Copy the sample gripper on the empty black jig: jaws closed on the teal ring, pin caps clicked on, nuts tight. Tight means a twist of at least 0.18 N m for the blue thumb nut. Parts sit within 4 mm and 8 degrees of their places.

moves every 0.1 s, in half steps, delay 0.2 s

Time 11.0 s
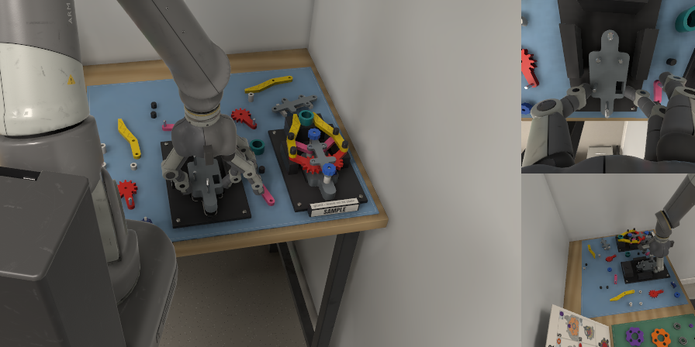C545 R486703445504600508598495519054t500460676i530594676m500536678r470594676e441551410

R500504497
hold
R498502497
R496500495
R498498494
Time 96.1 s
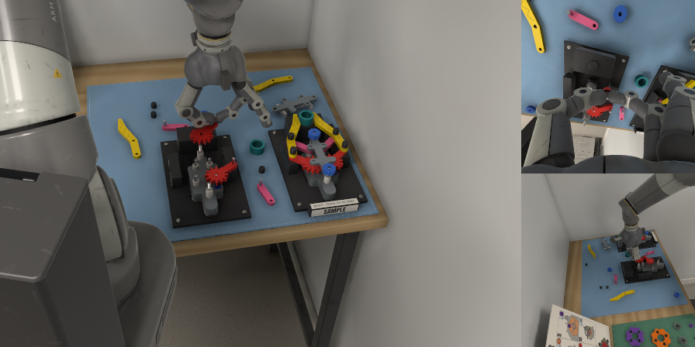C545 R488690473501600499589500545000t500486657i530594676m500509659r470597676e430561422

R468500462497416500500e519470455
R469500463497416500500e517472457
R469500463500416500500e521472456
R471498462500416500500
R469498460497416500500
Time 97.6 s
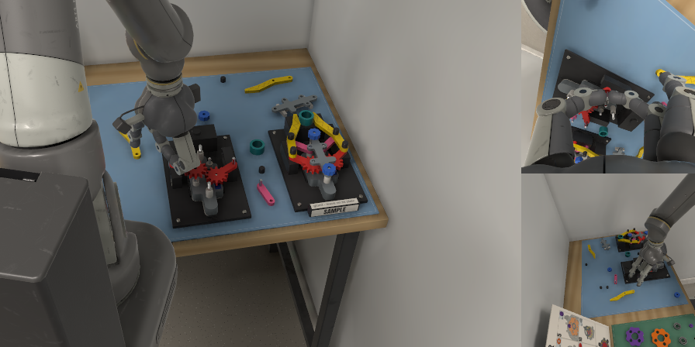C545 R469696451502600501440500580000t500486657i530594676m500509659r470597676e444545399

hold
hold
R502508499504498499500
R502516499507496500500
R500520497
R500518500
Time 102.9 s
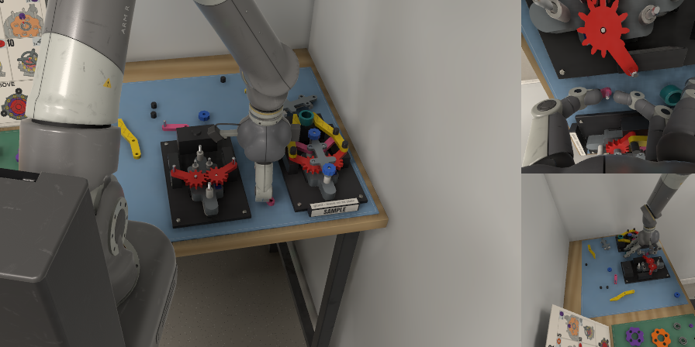C545 R512711452500600499496501600017t500478658i530625657m500519660r470623659e463561424

hold
Rm500495500
Rt500504500m500495500
Rt500504500m500495500
Rt500504500m500498500
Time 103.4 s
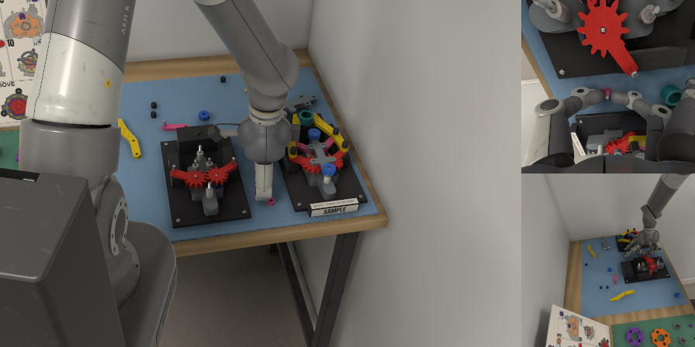C545 R512711452500600499496501600009t500482658i530625657m500514660r470623659e463561424

R500502500t500500499i500499501m500497498
Rt500503497i500496504m500491494r500499501
Rt500505496i500493506m500487492r500495504
Rt500507496i500492507m500486492r500491507
R500492500i500490507m500486492r500491507
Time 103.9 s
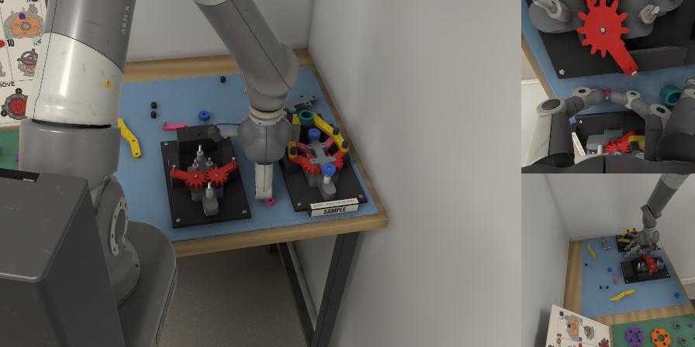C545 R512711452500600500496501600005t500484658i530625657m500513661r470623659e463561424

R499478498t500507497i500493505
R499470498500500500500i500494504r500492506
R500472500i500492505r500492505
R502482499r500492505
Ri500494504r500493504
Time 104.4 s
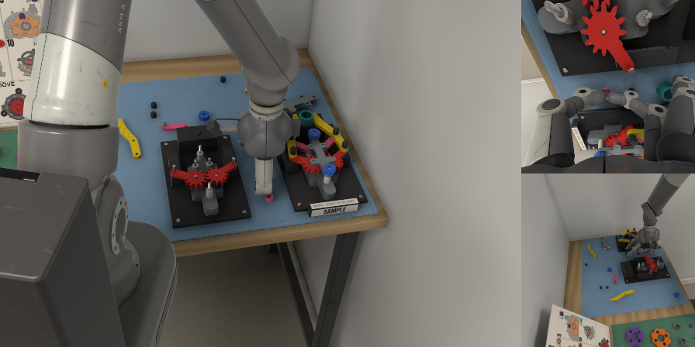C545 R512707452501600500496500600000t500486657i530611668m500509659r470613667e461559421

R498498501i500495503r500493504
Rr500494503
R500500500i500499500r500495503
R500492500i500499500r500496502
R500478500
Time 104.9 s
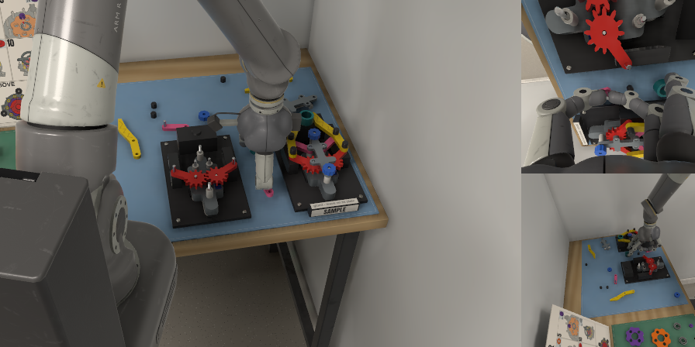C545 R512705452501600500496500600000t500486657i530601674m500509659r470601673e460557420

R493458500500496500500i500497501e478480474
R478436504500488500500i500496502r500498501e467468454
R449438512500472500500e463464445
R417466516500454500500i500496501
R393488522500442500500
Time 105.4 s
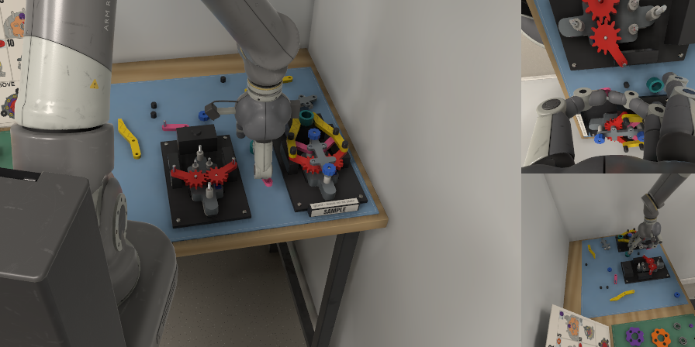C545 R510696453501600500492500600000t500486657i530598675m500509659r470597676e456553414

R387498524499440498500
R389500523500440500500
R390502521501442502500
R415512518501452502500
R447530510500470500500
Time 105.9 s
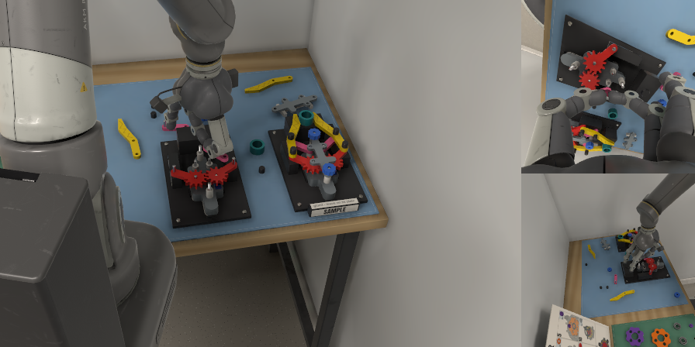C545 R482691458501600501443500582000t500486657i530594676m500509659r470596676e447547403

R474534505500486500500
R491518502
hold
hold
hold
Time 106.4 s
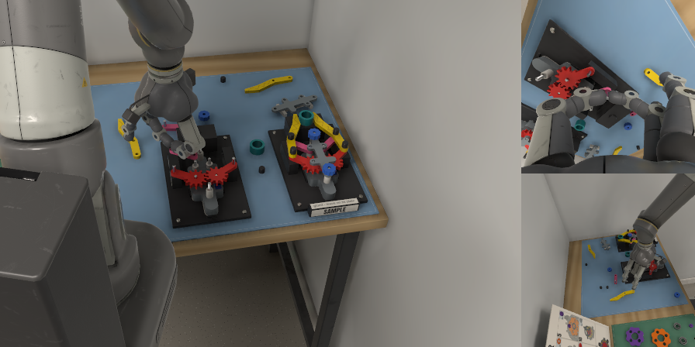C545 R468697461501600501424500565000t500486657i530594676m500509659r470596676e444548406

hold
R500500500
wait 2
R501506502502500499500
R501512502500502497500
R500516500
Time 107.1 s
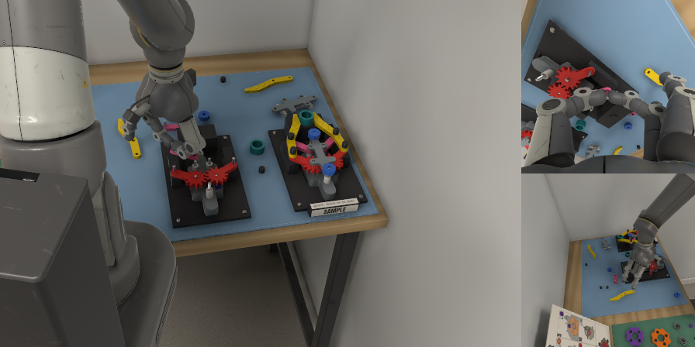C545 R468697461501600502424499565000t500486657i530594676m500509659r470596676e445548406

R500518500500500497500
R502518499
R500514500e494508512
Re495504506
hold
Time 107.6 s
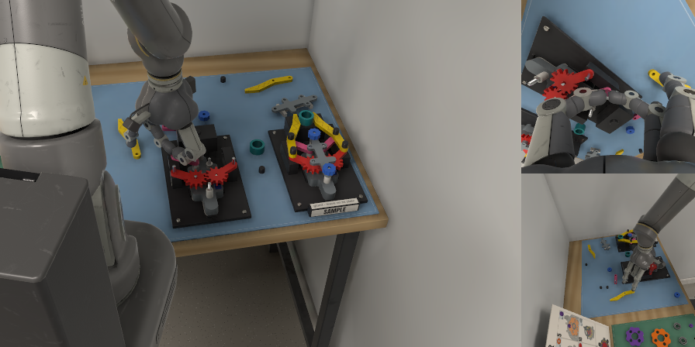C545 R469701461503600502425501566000t500486657i530594676m500509659r470596676e444550409

hold
hold
Rt500503499m500494497
Rt500500499m500499500
Rt500498500m500501500
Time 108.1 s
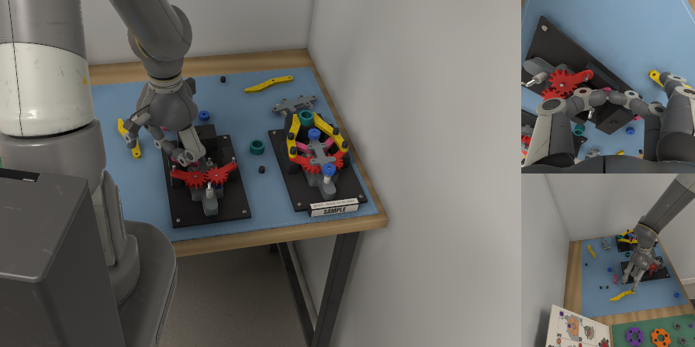C545 R468702462503600502425501566000t500486657i530594676m500509659r470596676e443551410

Rt500497500m500502500
Rt500496500m500503499
Rt500495500i500509496m500506499r500508496
Rt500497500i500519490m500506500r500516490
Rt500499501m500504501r500521487
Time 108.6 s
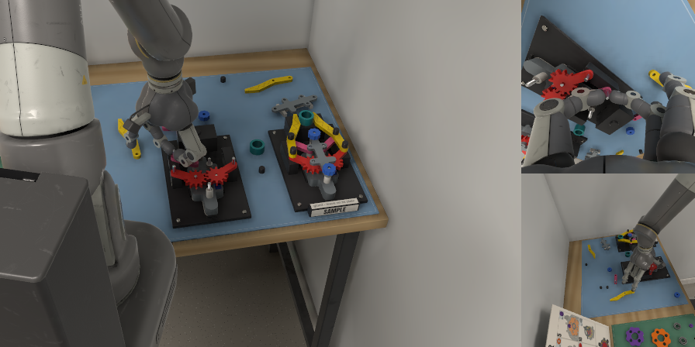C545 R468702462503600502425501566006t500483657i530594676m500512660r470596676e443551410

Ri500516489r500516489
R500496500i500513490r500512490
R500480500i500511492
R500452500r500505496
R495444504498510501500t500494500i500503498m500506500
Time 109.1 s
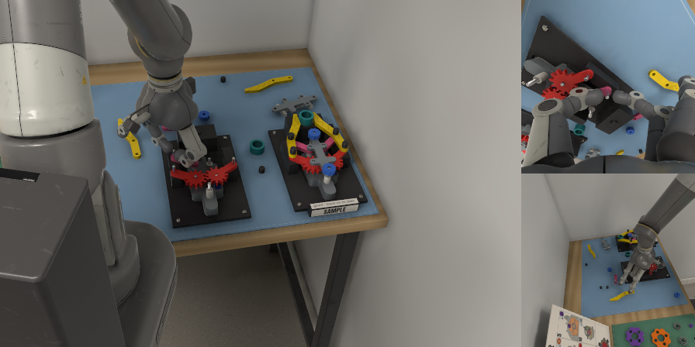C545 R468701462503600502425501566014t500480658i530620661m500517660r470617663e443551410

R487456510498526501500r500505496
R477478520500548503500r500505496
R468492527501570502500
R464498532501580502500e453516518
R463500534501584502500i500501499
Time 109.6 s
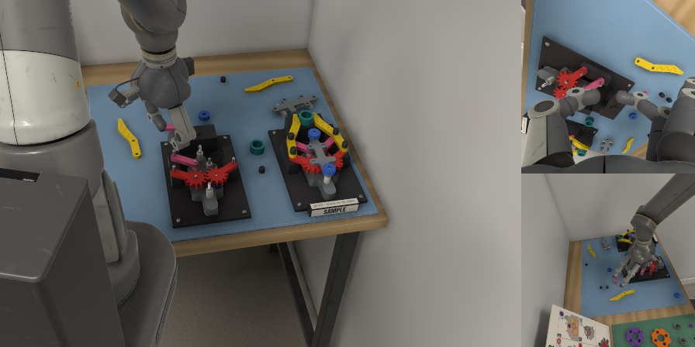C545 R465690465502600502446499584025t500475658i530624658m500523660r470623659e441547402

R460500533501586502500
R462500532502584503500
R462500532504584502500
R463500534503584500500i500502498
R462512532503584500500e431536518
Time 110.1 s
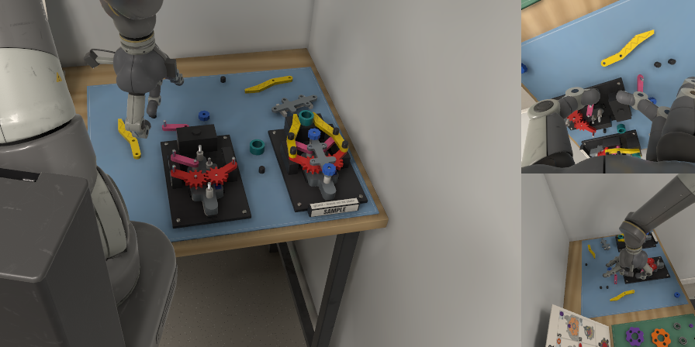C545 R454690474502600502524498597026t500474658i530623658m500523660r470625657e428552407

R462530532504582499500e424548526
R468550527503568498500e437552533
R479568519502548499500e456554541
R490562510503526500500
R495534504503510500500
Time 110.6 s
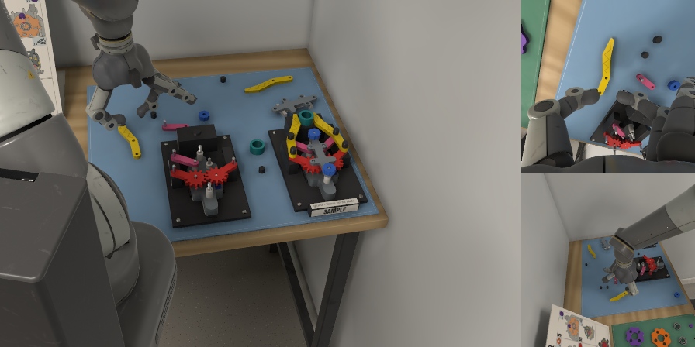C545 R445699482504600502583495555026t500474658i530623659m500523660r470625657e410563413

hold
R502500499
hold
hold
hold
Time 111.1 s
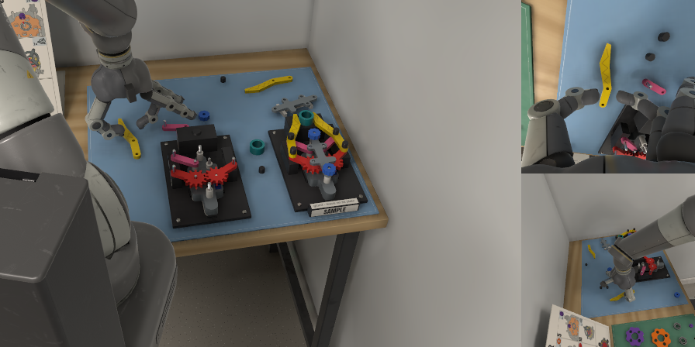C545 R444705483504600502587495548026t500474658i530623659m500523660r470625657e406569418

hold
R502512499
R503524500
R501534502
R500536500
R500524500
R500508500
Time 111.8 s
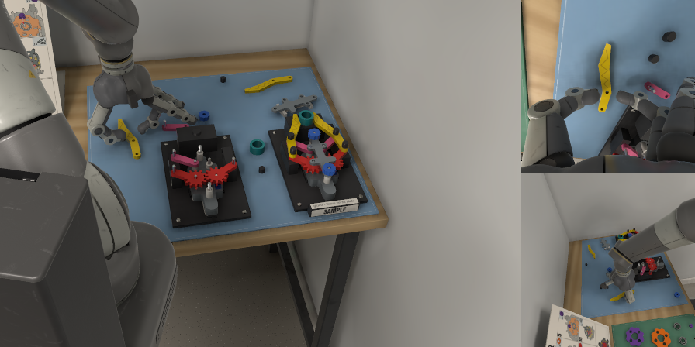C545 R444710483504600502587495549026t500474658i530623659m500523660r470625657e406571421

hold
hold
Rt500504500i500502498m500496500
Rm500495500
Rt500504500m500495500
Rt500504501m500495500
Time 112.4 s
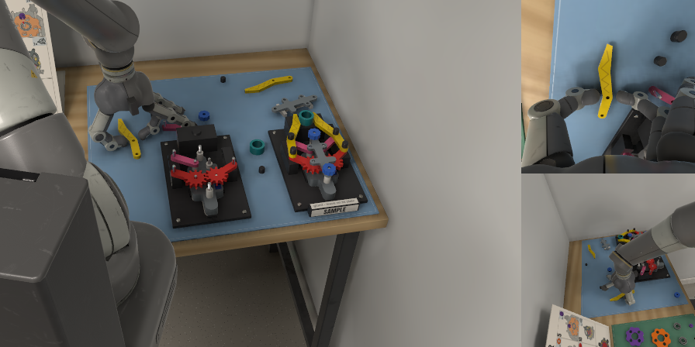C545 R444713483504600502587495549025t500475658i530623659m500523660r470625657e407572423

Rm500495500
Rt500503500m500495500
Rt500504500m500495500
Rt500500499m500498499
Rt500502498i500501499m500496497r500497503
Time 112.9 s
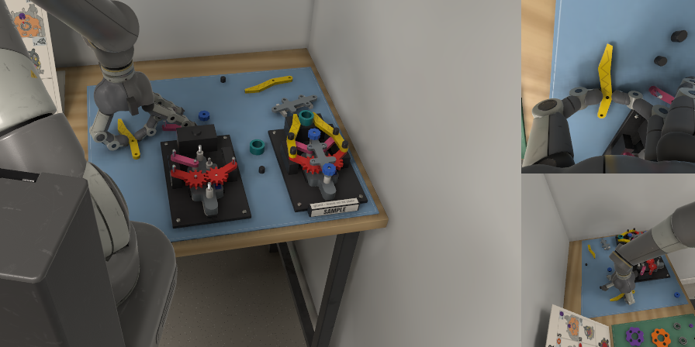C545 R444713483504600502587495549013t500479658i530622660m500515660r470625657e407572423

Ri500498501r500494505
R500498500t500504499i500497502m500495498r500494505
R500486500i500498502r500495504
R500472500r500494504
R500470500i500502498m500495498r500494504
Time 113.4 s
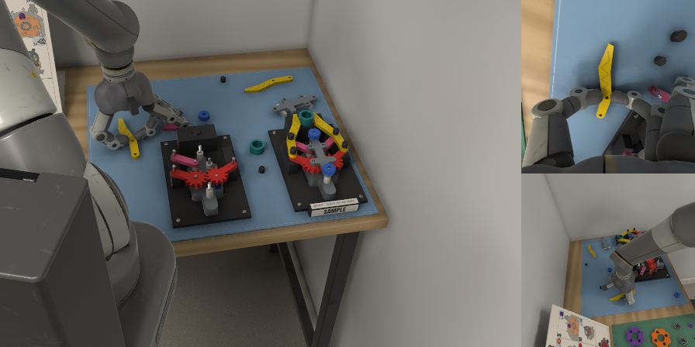C545 R444713483504600502587495549010t500480657i530615665m500514660r470619662e407572423

R502476499t500504498i500500499m500494497r500493505
R502488499i500497502m500494498r500492505
Rt500503498m500496498r500492505
Rr500493504
Rr500495503
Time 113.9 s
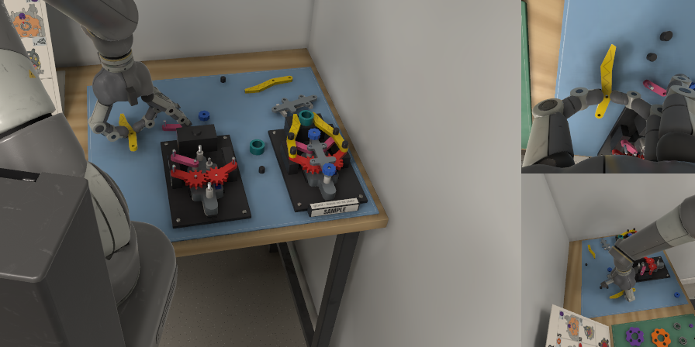C545 R444707483504600502587495549009t500480658i530611668m500513660r470610668e407569419

R501496502500498500500
R503484500500490500500
R507468500500476500500
R516446498501452502500t500504498m500495497
R523434497500430503500i500502498m500494497r500497501e560446469
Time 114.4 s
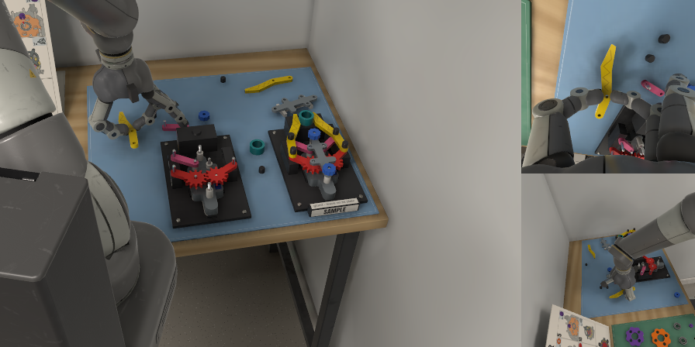C545 R445704483504600503584495554010t500481658i530608670m500513660r470603672e408568418

R528450496500420503500t500505498i500501499m500493497r500495502e564458481
R527478499500416503500t500505497i500501499m500492496r500495503e565472496
R527494502498416504500t500506497m500491495r500496502e560484506
R528498501498416504500m500490495
R527500499498414504500i500504497r500498501
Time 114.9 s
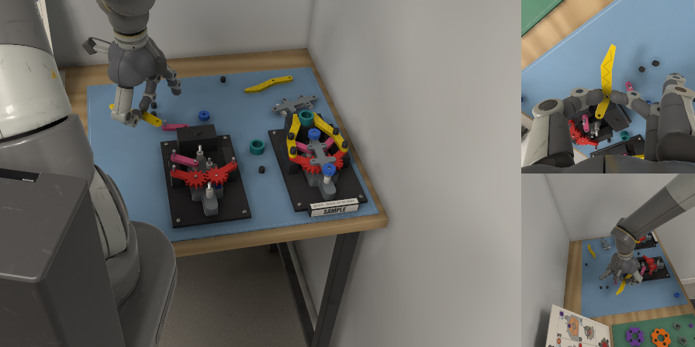C545 R451693483499600505529496596009t500481658i530604673m500513660r470598675e423556413

R526500498498414501500r500499501
R527500499498416501500
R527500499497416502500
R527500499497416502500
R526500500497416500500e526504510
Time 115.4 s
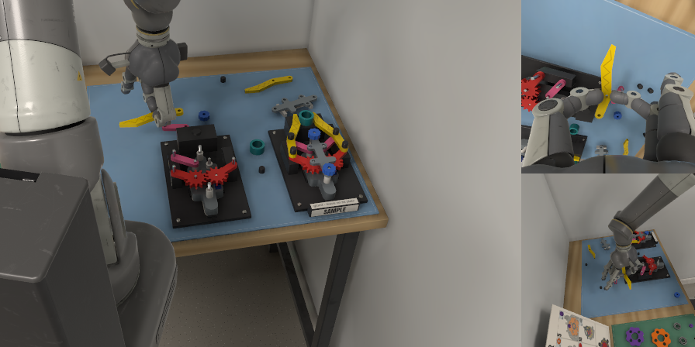C545 R458693482495600500449498586009t500481658i530602674m500513660r470595676e438555415

R524500499497416500500e520504510
R524500499497416500500e523504507
R527500499497416500500e525504506
R526502498496418498500
R520510500498430497500
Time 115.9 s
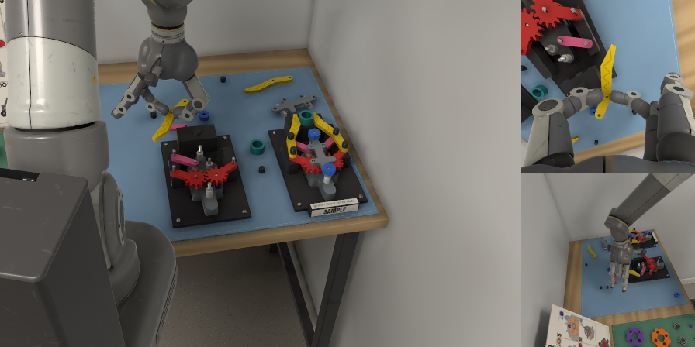C545 R466693482498600493402499521009t500481658i530602674m500513660r470595676e446555418

R516522501499446498500
R510530500500470500500
R504530499500490500500
R500522500i500506496m500492496r500499500
R498512501t500504498m500495498
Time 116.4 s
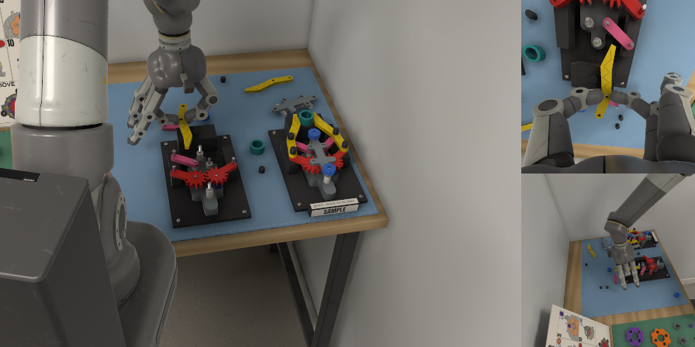C545 R470698482502600492404500471009t500481658i530602674m500513660r470595676e451557421

R500504500t500503498i500507495m500496498r500503498
Ri500508495r500505497
Ri500509494r500506497
Rr500505498
R500502500500498500500i500503498m500497498r500502499
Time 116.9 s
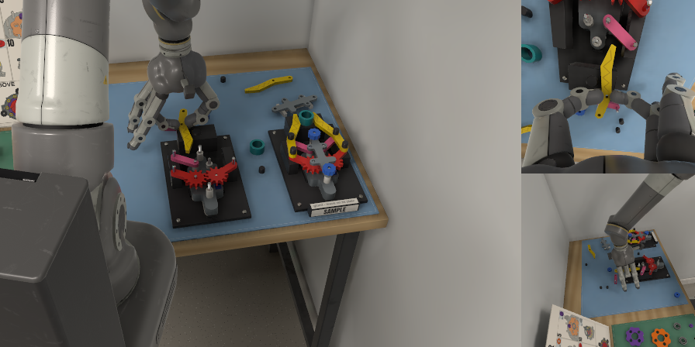C545 R470700482503600491404500471009t500481658i530605672m500513660r470598675e452559423

Rt500501500i500499500m500499500r500498501
Rt500499500i500498501m500501500r500497501
Rt500498500m500502500
Rt500496500m500504500
Rt500495500i500505497m500506500r500501499
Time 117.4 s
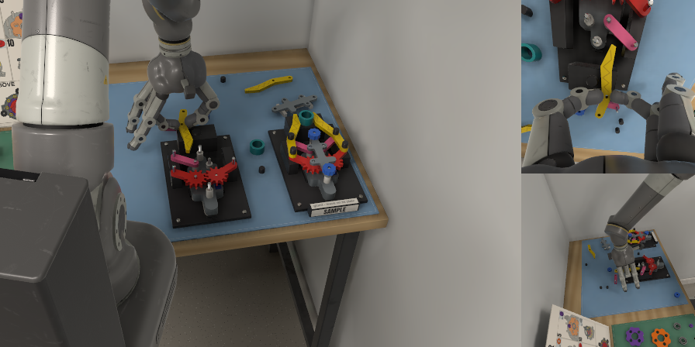C545 R470701482503600492405500470010t500480658i530603674m500513660r470598674e452559423

Ri500511493m500508500r500513493
Ri500516489m500506500r500519489
R500498500i500511492
R500496500m500501500r500512491
R500482500i500506495r500509493
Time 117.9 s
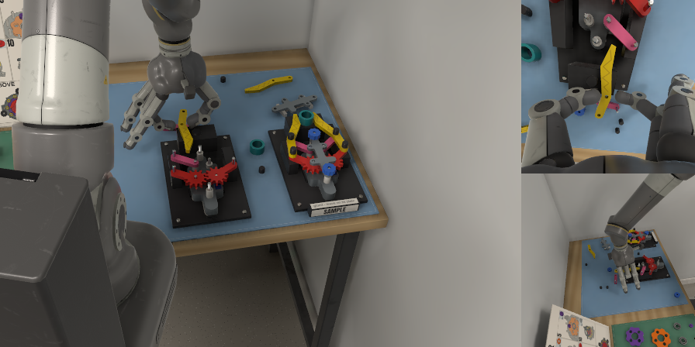C545 R470701482503600491405500470023t500475658i530614666m500522660r470612666e452559423

R500454500i500508493r500507494
R499442506497508500500t500498500i500507494m500502500
R499458521488526501500i500505496r500502498
R500492533482536503500
R500530533482538503500e498552562
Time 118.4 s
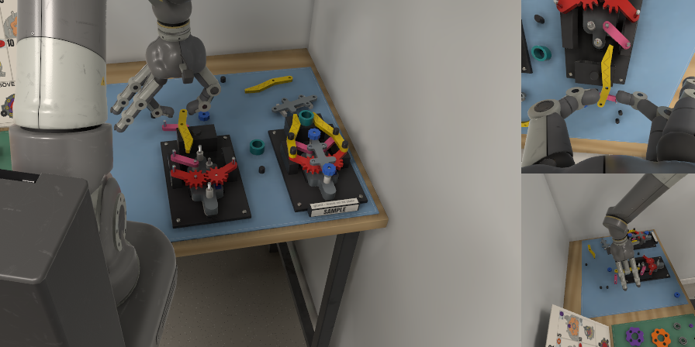C545 R470691483502599490403499475026t500474658i530623658m500523660r470624658e451556419

R501544522488530504500e498550557
R500532510494514502500e502528532
R501512502498504501500
hold
hold
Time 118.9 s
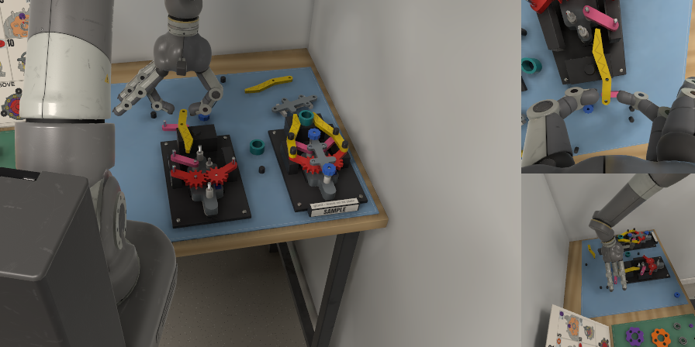C545 R470697489495598479400495500028t500473658i530623658m500524660r470624657e451566430

hold
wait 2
R501508502
R501516504
R501528504502500499500
R501534502
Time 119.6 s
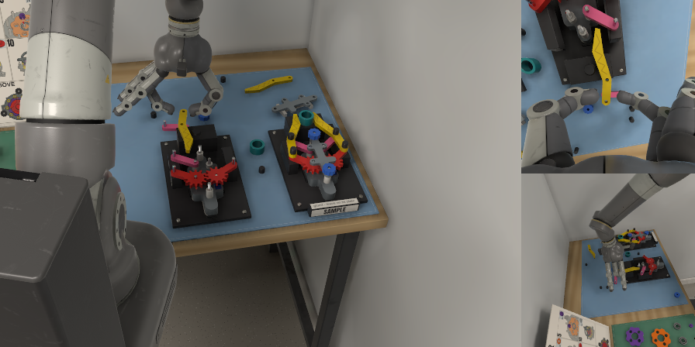C545 R470698489495598479400495500028t500473658i530623658m500524660r470624657e452566431

R500524497
R500510500
R500502500500500500500
R500500500
hold
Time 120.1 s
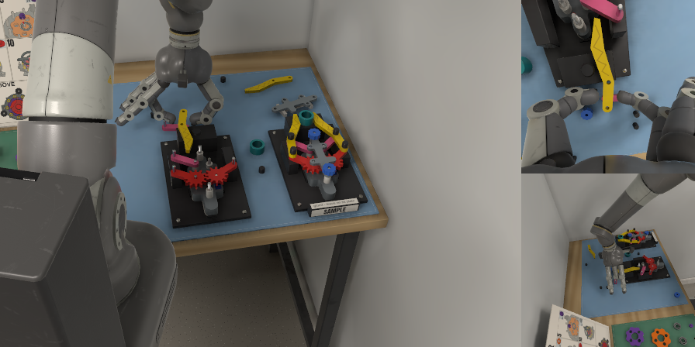C545 R470704489496598480400495500028t500473658i530623658m500524660r470624657e452569434

Rt500505500m500496500
Rt500506500m500495500
Rm500495500
Rt500504500m500495500
Rt500503500m500495500
Rt500503500m500495500
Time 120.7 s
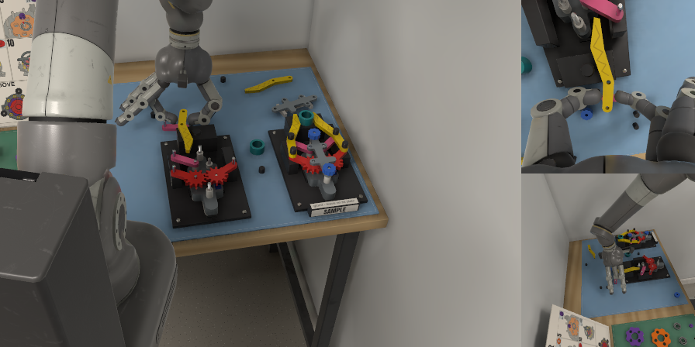C545 R470704489496598479400495500019t500478658i530623658m500520660r470624657e452569434

Rt500504500m500495500
Rt500500498i500501499m500498498r500500501
Rt500502497i500498502m500495496r500496504
Rt500503497i500494505m500493495r500493506
R500498500i500491507r500493506
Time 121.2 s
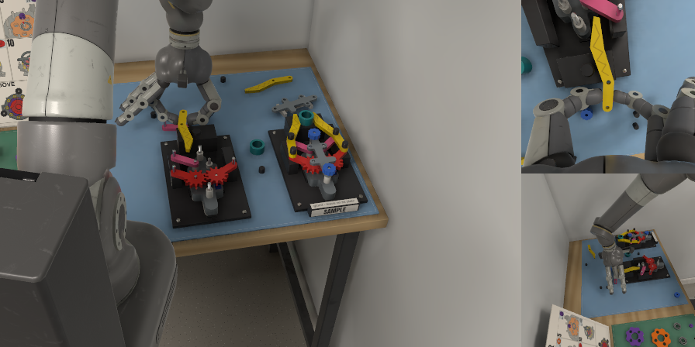C545 R470704489496598479400495500012t500480659i530623658m500516661r470625657e452569434

R500486500t500504498i500491507m500493497r500492506
R500476500i500494504r500492506
R500480500i500497502r500492506
R500492500r500492505
Rt500504499r500492505
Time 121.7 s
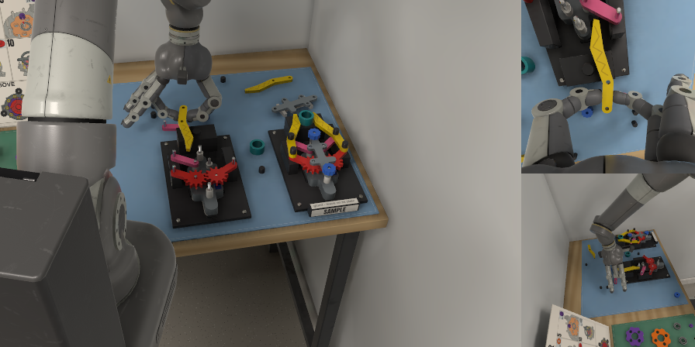C545 R470701489496598480400495500011t500480657i530609670m500515659r470614666e452568433

Rr500493504
Ri500502498r500493504
hold
R498498501r500495502
R496496511500498500500
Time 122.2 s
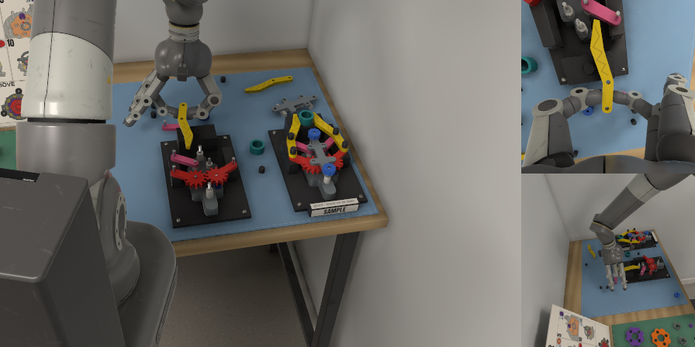C545 R470700489496598480400496500011t500481657i530605672m500515659r470603673e452567432

R492490526r500497501
R484480558500496500500r500497501
R476472584501492502500
R475472582508492501500
R480478563518496501500e487500500
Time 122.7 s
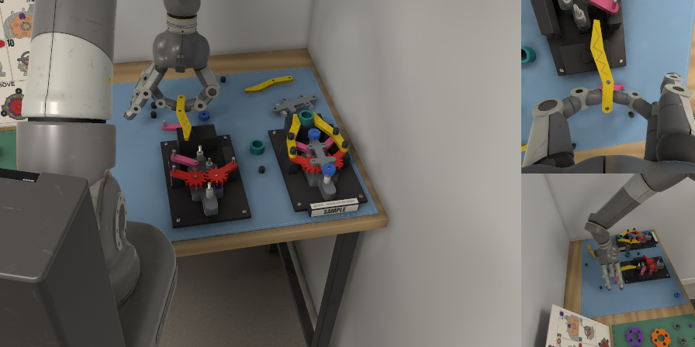C545 R468698496496598480400495498011t500481657i530602674m500515659r470597675e451570434

R489486531532498503500e487466470
R498496507544500504500e499440443
R501498494549502505500
R501498492551504504500
R501500492545504503500
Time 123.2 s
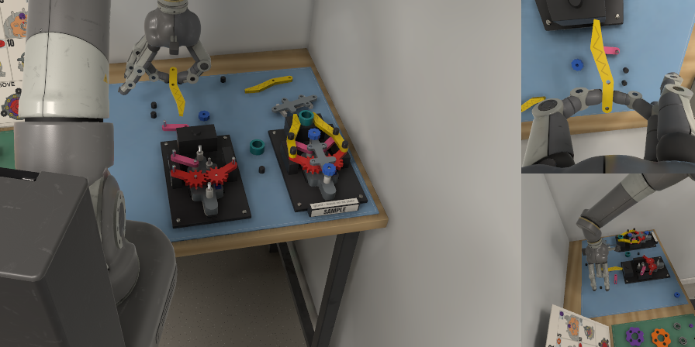C545 R464693510495600496400495493011t500481657i530602674m500515659r470595676e449567431

R502500493537502502500
R504498495526502500500
hold
R501498492506500501500
R502498483
